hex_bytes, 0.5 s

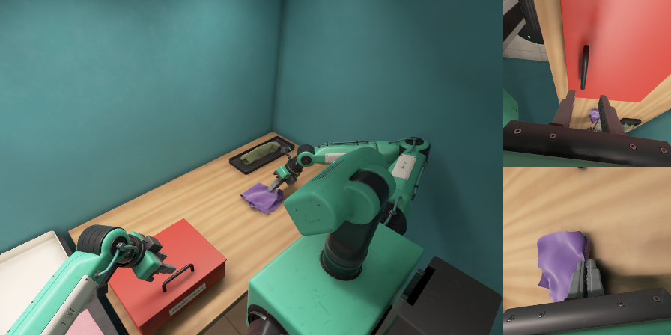R 113 813 921, -57 82 -2, 64 46 61, 3. L -196 656 446, 37 85 38, -65 -5 76, 36. Base. Camera 841, 2 61 79, 100 -3 0

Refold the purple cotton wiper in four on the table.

8008387EF800800800CC4800800800800800800AD2800800800
